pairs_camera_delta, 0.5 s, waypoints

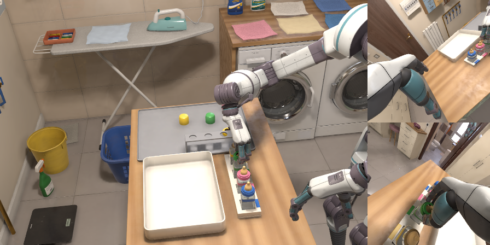R 228 125 1687, 5 78 62, 23 60 -77, 42, tips 22 26 153, 30 88 154, 6 88 154. L 381 248 1155, 6 80 60, 99 3 -14, 119, tips 21 14 152, 30 -130 154, 6 -130 154. Base. Camera 1268, -6 -80 -60

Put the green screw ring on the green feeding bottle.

R: position x=+1 y=+12 z=+8 rotation rx=-0.1 ry=+0.6 rz=+0.1 grip=-14 thumb thumb_x=+1 thumb_y=+17 thumb_z=-4 index index_x=-1 index_y=-11 index_z=-3 middle middle_x=+1 middle_y=-7 middle_z=-2 | L: position x=-1 y=+0 z=+0 | base forward=+0 left=+0 turn_left=+0.0
